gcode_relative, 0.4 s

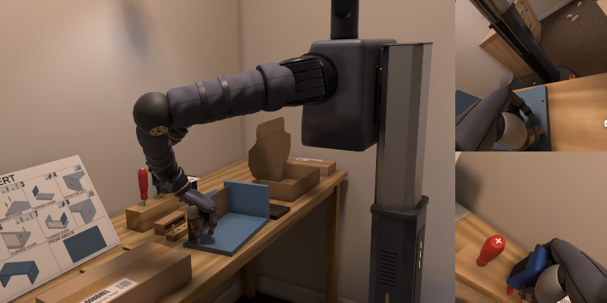R 646 97 162, 2 0 -100, 100 3 2, 35, tips 16 21 124, 24 71 125, 7 72 125, -10 43 56, -22 42 51. L 369 224 47, 2 1 -100, 84 55 2, 4, tips 16 -34 124, 15 -62 126, 7 -43 74, -10 -40 66, -22 -39 59. Base. Camera -384 1145 569, 56 -79 -23, -82 -57 -4

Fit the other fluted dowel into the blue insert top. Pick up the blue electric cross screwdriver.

T1 G91 G1 X-0.4 Y-0.7 Z40.9 A0.0 B0.0 C0.0 S20.5
T2 G91 G1 X2.1 Y2.2 Z44.3 A-0.4 B-0.4 C2.1 S9.5
